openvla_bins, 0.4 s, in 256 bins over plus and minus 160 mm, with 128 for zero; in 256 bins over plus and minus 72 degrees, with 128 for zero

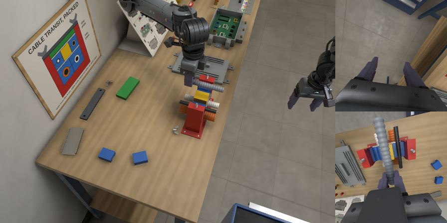R 78 -111 930, 0 58 81, -35 76 -55, 19. L 493 -22 966, 0 58 82, -99 -11 7, 70. Base. Camera 894, 0 -58 -81

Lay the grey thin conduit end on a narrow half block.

136 129 177 127 128 127 39 128 128 128 128 128 128 189 128 128 128
